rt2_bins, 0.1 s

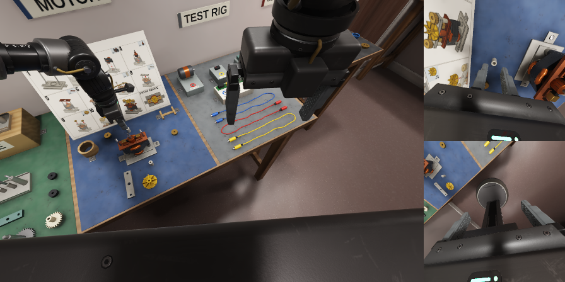R 299 -108 404, 0 0 -100, 0 -100 0, 110. L 572 313 59, 0 0 -100, -92 -40 0, 28. Base. Camera 119 -5 623, 52 -4 -85, -7 -100 0

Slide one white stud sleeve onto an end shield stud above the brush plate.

0 128 128 128 128 128 128 0 128 128 128 128 128 128 190 128 128 128
